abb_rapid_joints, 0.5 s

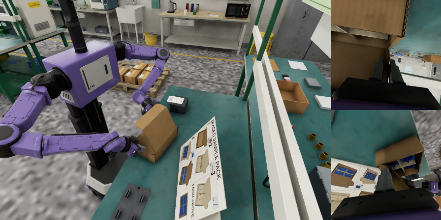R joints 80 66 80 111 -68 -43 -23, 502 -158 124, 24 60 -76, -93 37 0, 0. L joints 80 43 56 129 -162 -98 142, 481 110 122, 92 -8 -38, 9 100 2, 21. Torso joints 797. Base. Camera 861 -582 820, -37 68 -63, 88 47 0
T_ROB_R: MoveAbsJ [79.7,65.7,80.3,111.1,-68.0,-43.4,-22.8], vmax, fine, tool0;
T_ROB_R: g_MoveTo 0.0;
T_ROB_L: MoveAbsJ [80.4,42.6,56.4,128.5,-162.5,-97.8,142.2], vmax, fine, tool0;
T_ROB_L: g_MoveTo 20.5;
Set_torso [797.2];
Set_base [0.0,0.0,0.0];

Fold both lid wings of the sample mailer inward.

T_ROB_R: MoveAbsJ [80.2,65.5,80.9,109.4,-64.9,-45.8,-24.8], vmax, fine, tool0;
T_ROB_L: MoveAbsJ [80.2,41.9,56.7,127.1,-162.6,-97.2,142.9], vmax, fine, tool0;
T_ROB_L: g_MoveTo 0.0;
